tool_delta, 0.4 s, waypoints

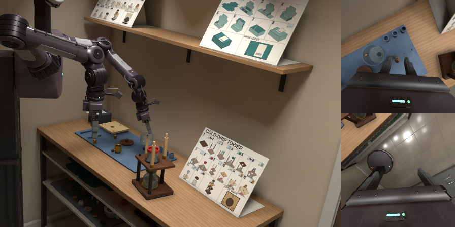R -237 582 1393, 0 100 0, 22 0 -98, 110. L -38 823 2031, 34 94 6, 17 0 -99, 34. Base. Camera 997, 3 33 94, 100 -10 0

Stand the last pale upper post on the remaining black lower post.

R500500500 L471499574500499500500 B500500500
